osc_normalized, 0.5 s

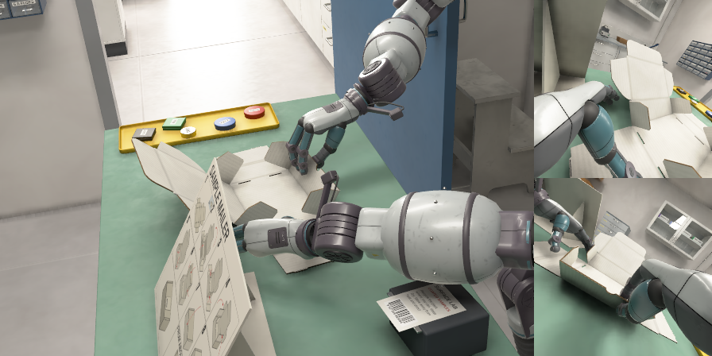R 552 -251 901, 43 0 -90, 90 -1 43, 0, tips 22 49 153, 29 67 154, 5 67 154. L 718 -53 887, -20 -77 -61, -97 25 1, 119, tips 22 30 142, 30 -146 143, 6 -147 144. Base. Camera 1037 1036 1675, -25 -83 -50, -94 34 -9

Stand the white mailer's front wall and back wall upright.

[0.075, -0.002, 0.036, 0.006, 0.439, -0.010, 1.00, 0.000, 0.000, 0.000, 0.000, 0.000, 0.000, 0.000, 0.000, 0.000, 0.004, -0.028, -0.002, 0.000, 0.000, 0.000, -1.00, 0.000, 0.000, 0.000, 0.000, 0.000, 0.000, 0.000, 0.000, 0.000, 0.000, 0.000, 0.000]
